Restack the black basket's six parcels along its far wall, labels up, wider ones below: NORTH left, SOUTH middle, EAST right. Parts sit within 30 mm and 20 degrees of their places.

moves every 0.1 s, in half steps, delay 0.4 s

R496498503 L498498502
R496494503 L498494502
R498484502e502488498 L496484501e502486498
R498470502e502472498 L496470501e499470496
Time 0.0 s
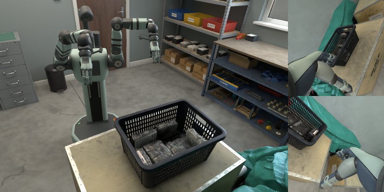C533 R431625480500600500521500402081t513490603i518589604m503590605r489590602e381594556 L521627562500600500478500597081t513510603i518411604m503411605r489410602e457580598

R496458501e502460498 L496456503e500458498
R496448501e506460499 L496446503e503456504
R496444503e508460500 L498444502e503456504
R498450502e506460499 L498450502e504456501
R498456502e502458498 L498456502e502456498
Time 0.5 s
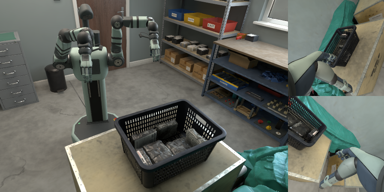C533 R431621481500600500521500402081t513490603i518589604m503590605r489590602e381591556 L521623562500600500478500597081t513510603i518411604m503411605r489410602e457577598

R498454502e502458498 L496454501e502456498
R496454503e502458498 L496454501e502456498
R496456503e500458498 L496456503e502456498
R496456503e502458498 L498454502e502456500
R496456503e502458498 L498454502e502456498
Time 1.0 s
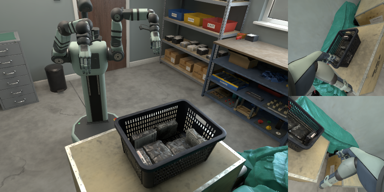C533 R431608480500600500521500402081t513490603i518589604m503590605r489590602e382580556 L521610562500600500478500597081t513510603i518411604m503411605r489410602e457565599

R496456503e502458498 L498456502e502456498
R496460501e500456498 L496460503e501458494
R496468501e495456497 L496468501e498458490
R496482503e495472497 L496480501e499474492
hold
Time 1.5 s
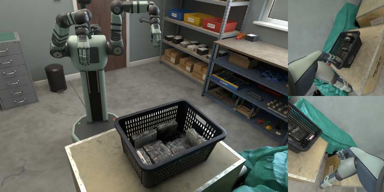C533 R431597481500600500521500402081t513490603i518589604m503590605r489590602e382569556 L521598562500600500478500597081t513510603i518411604m503411605r489410602e457554599

hold
L498498502
hold
hold
B501500502
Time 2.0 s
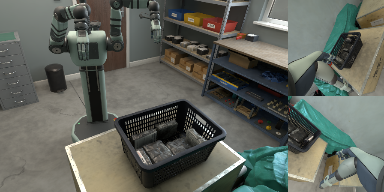C533 R431592481500600501521500402081t513490603i518589604m503590605r489590602e381560556 L521593562500600500478500597081t513510603i518411604m503411605r489410602e457546597

B503501508
B506502516
R500500500 B509503525
B513503534
B516504542
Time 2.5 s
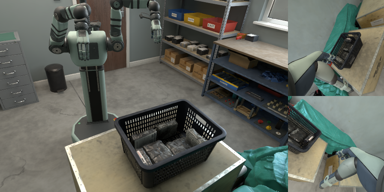C533 R432591481500600500522500402081t513490603i518589604m503590605r489590602e381560556 L521593562500600500477500597081t513510603i518411604m503411605r489410602e457546598

B519505549
B521506555
B523507562
B525508567
B527509573
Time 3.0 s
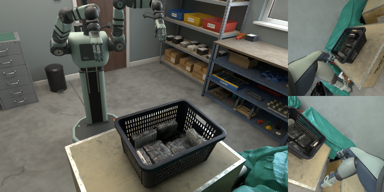C533 R450592480500600501532500405081t513490603i518589604m503590605r489590602e390560549 L530593571500600500466500594081t513510603i518411604m503411605r489410602e461546599

B528509577
B530510581
B531510583
B532510586
B532510587
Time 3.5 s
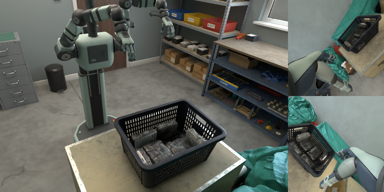C533 R488592485500600500554500416081t513490603i518589604m503590605r489590602e412560539 L544593592500600500445500584081t513510603i518411604m503411605r489410602e470546603

B532511587
B532511586
B531510585
B531510583
B529510580
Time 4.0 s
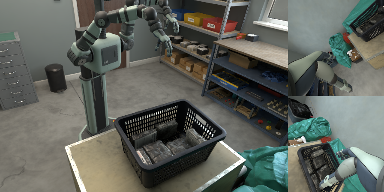C533 R534592504500600500577501436081t513490603i518589604m503590605r489590602e444560533 L554593624500600500422500563081t513510603i518411604m503411605r489410602e481546612

B528509576
B526508572
B525507566
B523507560
B520506553
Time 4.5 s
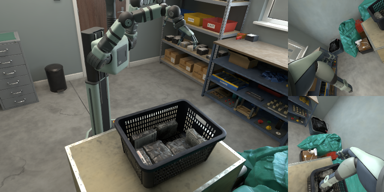C533 R567592533500600500591501459081t513490603i518589604m503590605r489590602e477560537 L555593653500600500408500540081t513510603i518411604m503411605r489410602e488546623

B517505547
B514504539
B512503531
B509502523
B505501514
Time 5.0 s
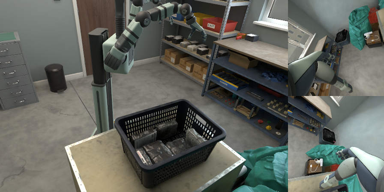C533 R589592564499600500598501481081t513490603i518589604m503590605r489590602e500560547 L549593678500600500402500518081t513510603i518411604m503411605r489410602e491546633

B502501506
hold
hold
hold
hold
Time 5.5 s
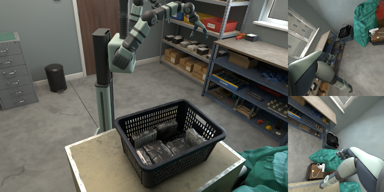C533 R597592579499600500600501492081t513490603i518589604m503590605r489590602e510560552 L545593688500600500400500507081t513510603i518411604m503411605r489410602e492546637

hold
Rt500497499i500504498m500501499
Rt500490495i500511494m500507496r500504498
Rt500484490i500517489m500515491r500512493
Rt499484488i500518487m500516489r500514491
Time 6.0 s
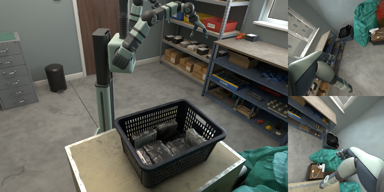C533 R597592579500600500600500492081t513490603i518589604m503590605r489590602e510560553 L545593689500600500400500507081t513510603i518411604m503411605r489410602e492546638

Rt499489491i500513490r500513490
Ri500508492m500508494r500508494
Rt501497497i500503496r500507494
Rm500503498
R495506495502502500500t501501501i500496503m500498502r500498502
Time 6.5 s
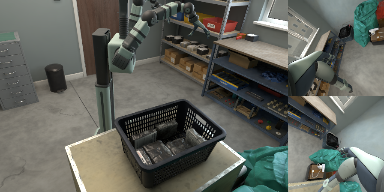C533 R596592579500600500600500492081t512475595i518604597m503603597r489600596e510560553 L545593689500600500400500507081t513510603i518411604m503411605r489410602e492546638

R490546478507510503500t500505504i500493506m500493505r500493506
R482590461513520506500t500508507i500490508m500490507r500489508
R479614451518524509500t500510508i500489508m500489508r500489508
R479618451518524509500t500508506i500489507m500489507r500489507
R479618453516524509500t500506504i500489507m500489507r500489506
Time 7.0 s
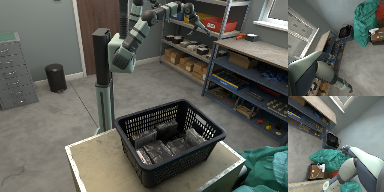C533 R596593579500600501600501491081t513470590i518608591m503609593r489608590e510560552 L545593689500600500400500507081t513510603i518411604m503411605r489410602e492546638

R477618455516524509500t500506503i500489505m500489504r500489503
R477616455518524509500t500506503i500489503m500489502r500490502
R477616451518524509500t500507503i500497501m500495500r500496500
R476612446516524507500t500508503i500499500m500496500r500497500
R474602440514524508500t500505502i500498500
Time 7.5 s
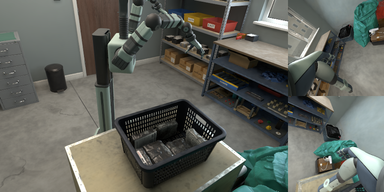C533 R592622568494599516595511471081t513482599i518592603m503592604r489591601e515560531 L545593688500600500400500507081t513510603i518411604m503411605r489410602e492546638

R472584428510524508500t500503501
R470564414507524507500t500502501
R467544398503522506500t500505501m500499500
R464528387499522506500t500506501i500497500m500498500e472518426
R463518381497520507500t500510502i500494501m500497500
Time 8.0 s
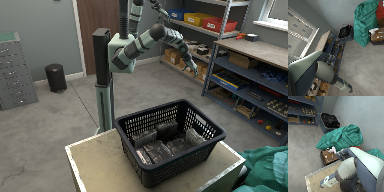C533 R586651555491595531585523453080t513491604i517583605m503583605r490583602e522570513 L545593688500600500400500507081t513510603i518411604m503411605r489410602e492546638

R463514379497520507500t500501499i500501500m500500501
R463514377495520507500t500498499m500501500
R461514377495522507500i500503500
R461514379497520507500
R463514379497520507500e453528446
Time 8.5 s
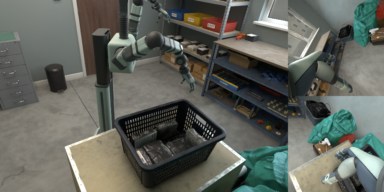C533 R578661527493594534573528438068t513500605i517579605m503581605r490583602e517575495 L545593688500600500400500507081t513510603i518411604m503411605r489410602e492546638

R463514377495520507500e454530452
R461514379495522507500
R460520394497520505500
R455528413500518502500
R449540444504514499500
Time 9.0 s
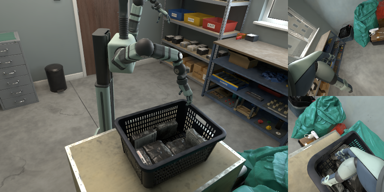C533 R569665496493594533559531425073t513496604i517582605m503582605r490583602e504580479 L545593688500600500400500507081t513510603i518411604m503411605r489410602e492546638

R443554476509512494500
R441568509513508492500
R445576531512504490500
R457568532511502492500
R472556524507502495500
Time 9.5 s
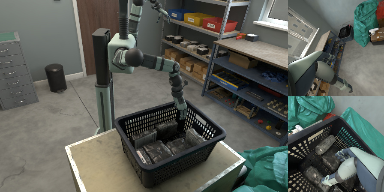C533 R558673474496594535546533417073t513496604i517582605m503582605r490583602e491588468 L545593688500600500400500507081t513510603i518411604m503411605r489410602e492546638

R486538513
R495524505
R498510502
R498502500
hold
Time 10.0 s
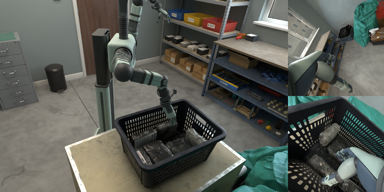C533 R547690480503590544545538419073t513496604i517582605m503582605r490583602e479604460 L545593688500600500400500507081t513510603i518411604m503411605r489410602e492546638

hold
hold
hold
R498496502
hold
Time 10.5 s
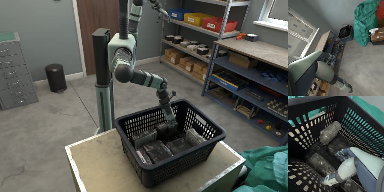C533 R547693480503590544545538419073t513496604i517582605m503582605r490583602e480605460 L545593688500600500400500507081t513510603i518411604m503411605r489410602e492546638

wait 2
R494514511502502500500
R492532520506502501500
R493540518504502501500
R496540509502502502500
R499538504
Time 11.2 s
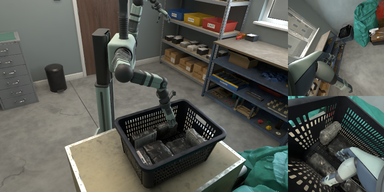C533 R547692480503590544545538419073t513496604i517582605m503582605r490583602e480605460 L545593688500600500400500507081t513510603i518411604m503411605r489410602e492546638

R498536502
R498536502
R496536503
R497536505
R497532505t499497500
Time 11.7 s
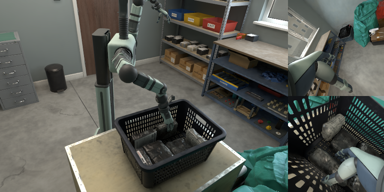C533 R546703483503589546543541419072t513497604i517582605m503582605r490583602e485606460 L545593688500600500400500507081t513510603i518411604m503411605r489410602e492546638

R497522505t499495500
hold
Rt498493499
Rt498492498
Rt499499499i500497500m500498500r500497500
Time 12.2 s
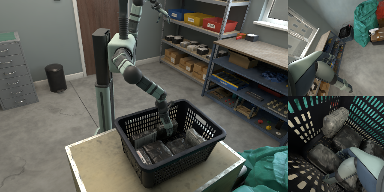C533 R546711482503589546543541419069t514500605i517582605m503582605r490583602e490608462 L545593688500600500400500507081t513510603i518411604m503411605r489410602e492546638

R495500505500498500500t499510500i500491501m500494500r500494500
R495500505t500522500i500486501m500491500
Rt500526499i500485501m500491500r500495501
R498494500t501525498i500484500m500489500r500494501
R504470497i500483500
R509438494502500502500t500520498i499483500m500488500e473486495
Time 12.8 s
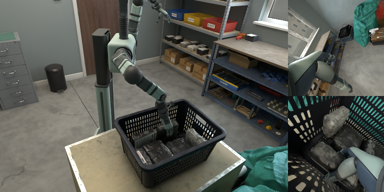C533 R546712482503589546543541419067t514501606i517580606m503582605r490582602e491608462 L545593688500600500400500507081t513510603i518411604m503411605r489410602e492546638

R519410494t500518496i499481498m500487498r500494500
R526390497504500501500t500519496
R531378502505500503500
R535372504507500505500t500522496i500484499r501495500
R538372505507500505500
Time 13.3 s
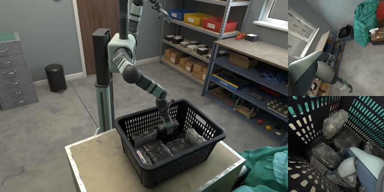C533 R547706482503589546543541420051t514512606i518575606m503576606r489577603e488607461 L545593688500600500400500507081t513510603i518411604m503411605r489410602e492546638

R536372506507500503500
R534372506505500503500e516440530
R534372506505500503500
R536374506507500505500
R536376509507500503500
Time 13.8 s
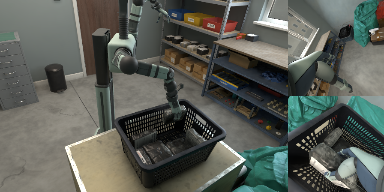C533 R555677482500586551542546422050t514511605i517573606m503574605r490574603e486594464 L545593688500600500400500507081t513510603i518411604m503411605r489410602e492546638

R535390524
R530412541498500498500
R525442567491500496500
R521468590486502492500
R517492613482502489500
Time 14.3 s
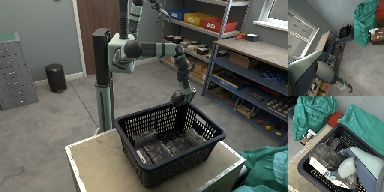C533 R564647483498583555540551424050t514511605i517573606m503574605r490574603e491578474 L545593688500600500400500507081t513510603i518411604m503411605r489410602e492546638

R515506625477502486500
R515512632477500484500
R515514632477500484500e556474583
R513522624477502486500
R511530612480502490500
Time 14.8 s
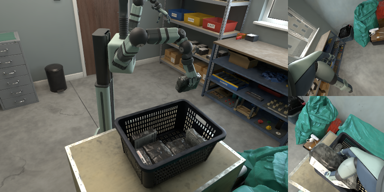C533 R572631502502588548542543420050t514511605i517573606m503574605r490574603e496568485 L545593688500600500400500507081t513510603i518411604m503411605r489410602e492546638

R504550587486502492500
R499570559491502494500
R493594526
R488610502500500502500
R486620488503500504500
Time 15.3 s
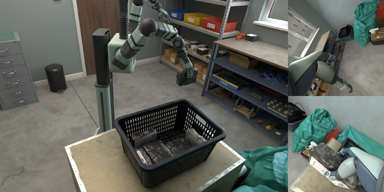C533 R576637533514595528545519413050t514511605i517573606m503574605r490574603e510561508 L545593688500600500400500507081t513510603i518411604m503411605r489410602e492546638

R487624486505500503500e558570493
R485624486505500503500e558578493
R485622486503500504500e553580498
R488616488503500504500
R488608490
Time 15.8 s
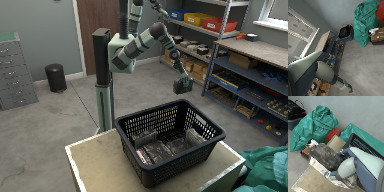C533 R575659541516596524544515412050t514511605i517573606m503574605r490574603e523570517 L545593688500600500400500507081t513510603i518411604m503411605r489410602e492546638

R493586493
R495564497m501491499r500496499
R498540498
R496524499
R498508498
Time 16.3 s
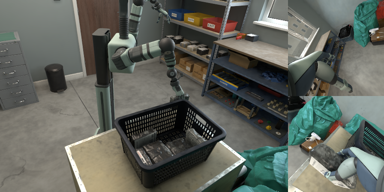C533 R572694538512596527544519412050t514511605i517573606m503574605r490574603e536590516 L545593688500600500400500507081t513510603i518411604m503411605r489410602e492546638

hold
hold
hold
hold
hold
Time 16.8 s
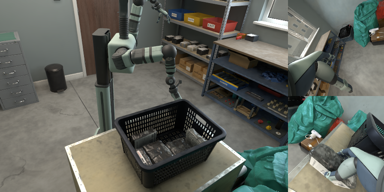C533 R572705537512596527544519412050t514511605i517573606m503574605r490574602e539599518 L545593688500600500400500507081t513510603i518411604m503411605r489410602e492546638

R498498498
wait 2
R498514498
R498530498
R498536500500500502500
R498528500
R498516500
R498504498
hold
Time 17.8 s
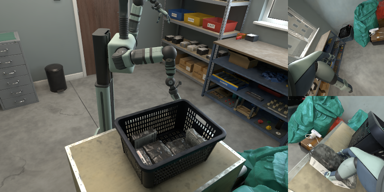C533 R572708537512596527544519412050t513511605i517573606m503574605r490574602e540601519 L545593688500600500400500507081t513510603i518411604m503411605r489410602e492546638

hold
R498504498t500517498i500489499m500493499
Rt500506500i500496500m500498500r500499500
Rt500500501i500501500m500501500r500501500
Rt500499500
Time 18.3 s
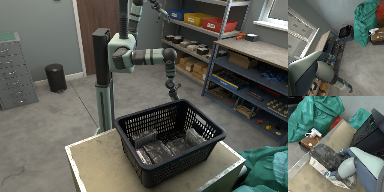C533 R572712537512596527544519412050t514510605i517573606m503574605r490574602e541604520 L545593688500600500400500507081t513510603i518411604m503411605r489410602e492546638

Ri500501500m500501500r500501500
Ri500501500m500501500r500502500
Rt500499500i500503500m500503500r500503500
Rt500491500i500507500m500506500r500506500
Rt499486499i500510499m500509500r500508500
Rt499487499i500507500m500508500r500507500
Rt499493499i500505499r500505500
